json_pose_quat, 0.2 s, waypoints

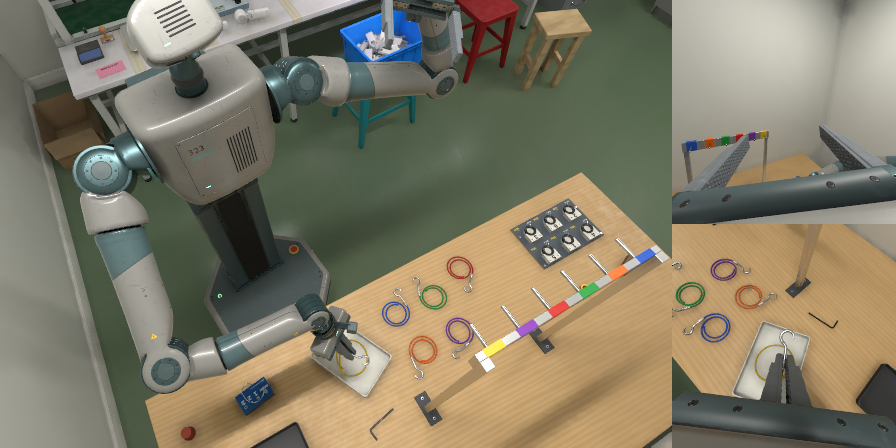R 582 35 136, 35 20 -92, 50 -87 0, 7. L 319 396 824, 79 -61 -7, -58 -78 22, 128. Camera 803 -152 1374, -41 28 -87, 58 81 -1
{"right": {"position": [0.582, 0.035, 0.136], "rotation": [0.052, -0.945, -0.254, -0.199], "gripper": 0.007}, "left": {"position": [0.319, 0.396, 0.824], "rotation": [0.291, 0.715, -0.156, 0.617], "gripper": 0.128}}

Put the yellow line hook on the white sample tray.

{"right": {"position": [0.559, 0.059, 0.049], "rotation": [0.051, -0.946, -0.255, -0.194], "gripper": 0.000}, "left": {"position": [0.319, 0.397, 0.823], "rotation": [0.290, 0.715, -0.156, 0.617]}}
